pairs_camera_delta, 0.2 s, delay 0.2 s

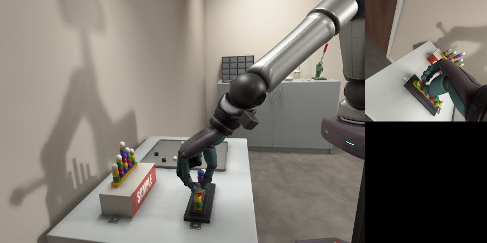R 35 144 557, 4 96 26, -100 5 -4, 8, tips 15 34 124, 23 57 126, 6 57 125, -10 41 59, -22 40 53. Base. Camera 365, -5 -96 -26

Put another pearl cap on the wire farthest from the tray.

position x=+0 y=+5 z=+1 rotation rx=-0.1 ry=+0.0 rz=+0.0 grip=-8 thumb thumb_x=+0 thumb_y=+6 thumb_z=-1 index index_x=-1 index_y=-2 index_z=-1 middle middle_x=+0 middle_y=-3 middle_z=-1 ring ring_x=+0 ring_y=+0 ring_z=+1 little little_x=+0 little_y=+0 little_z=+0 | base forward=+0 left=+0 turn_left=+0.0
